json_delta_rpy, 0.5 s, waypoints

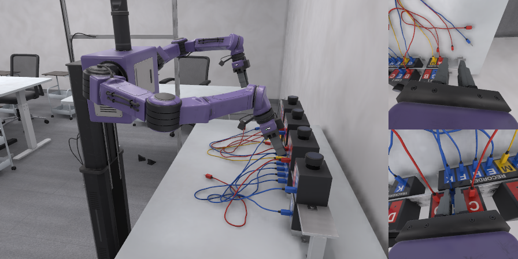R 655 -142 1008, 46 -1 -89, 1 100 0, 13. L 502 379 1116, 28 -7 -96, 25 97 0, 26. Base. Camera 560 -1086 1446, -20 91 -37, 98 21 -1

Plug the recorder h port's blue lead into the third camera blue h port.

{"right": {"position": {"x": 23.9, "y": 0.3, "z": -0.2}, "rotation": {"roll": 0.1, "pitch": -1.0, "yaw": 0.1}, "grip": 0.00}, "left": {"position": {"x": 3.9, "y": 0.7, "z": -2.3}, "rotation": {"roll": -0.1, "pitch": 0.2, "yaw": 0.0}}, "base": {"forward": 0.2, "left": 0.0, "turn_left": 0.0}}
